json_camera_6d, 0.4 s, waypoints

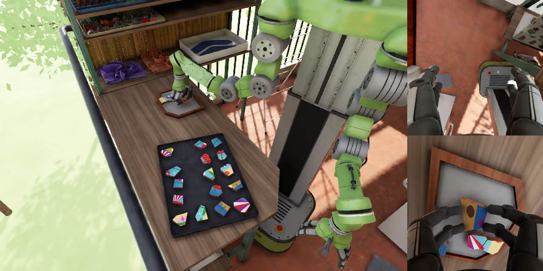R -123 -199 1356, 1 71 71, -66 53 -53, 39, tips 18 -27 131, 18 28 131, -18 20 131, -18 -26 131. L 396 371 797, 1 70 72, -73 -48 48, 126, tips 18 74 147, 18 -74 147, -18 -74 147, -18 74 147. Base. Camera 872, -1 -70 -72
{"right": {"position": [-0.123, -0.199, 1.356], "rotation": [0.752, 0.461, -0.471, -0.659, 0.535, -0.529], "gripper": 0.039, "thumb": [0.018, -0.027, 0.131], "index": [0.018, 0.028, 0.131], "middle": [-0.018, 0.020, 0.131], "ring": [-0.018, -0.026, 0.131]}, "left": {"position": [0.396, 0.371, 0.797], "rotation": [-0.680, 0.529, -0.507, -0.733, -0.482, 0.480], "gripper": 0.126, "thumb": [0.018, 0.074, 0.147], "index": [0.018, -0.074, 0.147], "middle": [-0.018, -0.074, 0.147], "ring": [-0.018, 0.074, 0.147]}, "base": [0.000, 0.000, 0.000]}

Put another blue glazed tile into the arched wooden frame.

{"right": {"position": [-0.113, -0.260, 1.422], "rotation": [0.516, 0.607, -0.605, -0.857, 0.372, -0.357], "gripper": 0.024, "thumb": [0.018, -0.018, 0.128], "index": [0.018, 0.014, 0.125], "middle": [-0.018, 0.006, 0.124], "ring": [-0.018, -0.012, 0.125]}, "left": {"position": [0.397, 0.371, 0.797], "rotation": [-0.680, 0.529, -0.507, -0.733, -0.483, 0.480], "gripper": 0.126, "thumb": [0.018, 0.074, 0.147], "index": [0.018, -0.074, 0.147], "middle": [-0.018, -0.074, 0.147], "ring": [-0.018, 0.074, 0.147]}, "base": [0.000, 0.000, 0.000]}
